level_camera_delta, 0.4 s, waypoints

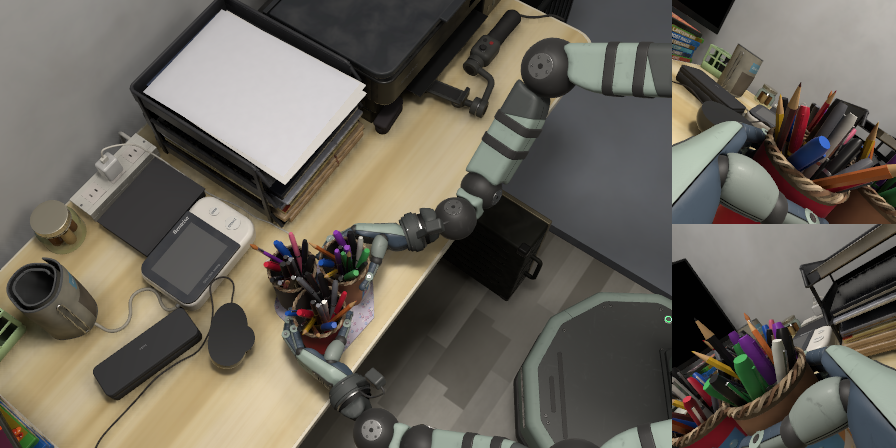R -63 1107 456, -60 13 -79, -80 -1 60, 71, tips 13 -1 105, 18 85 105, 3 80 105, -11 81 102. L -101 1113 381, 6 9 99, 100 0 -6, 76, tips 12 5 104, 17 -84 105, 3 -83 105, -10 -83 102. Camera 1192, -6 90 44, 100 7 0

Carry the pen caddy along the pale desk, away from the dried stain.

R507465507500500500485t500520501i500493502m500491500r500494501 L508465507500501500485t500476502i500512502m500512500r500504500
